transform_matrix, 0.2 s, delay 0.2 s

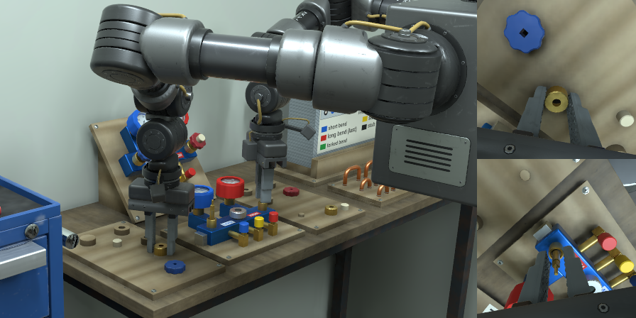R 460 -48 62, 0 0 -100, -81 59 0, 18. L 519 199 14, 0 0 -100, 92 38 0, 27. Base. Camera -340 1237 595, 53 -79 -29, -82 -57 4
right matrix: -0.592 -0.806 0.000 0.460 -0.806 0.592 0.002 -0.048 -0.001 0.001 -1.000 0.062; gripper: 0.018
left matrix: -0.380 0.925 -0.003 0.519 0.925 0.380 -0.002 0.199 0.000 -0.004 -1.000 0.014; gripper: 0.027
base: 0.000 0.000 0.000

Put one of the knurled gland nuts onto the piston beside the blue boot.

right matrix: -0.592 -0.806 0.000 0.460 -0.806 0.592 0.002 -0.048 -0.001 0.001 -1.000 0.078
left matrix: -0.396 0.918 -0.003 0.519 0.918 0.396 -0.002 0.198 0.000 -0.004 -1.000 0.025; gripper: 0.016
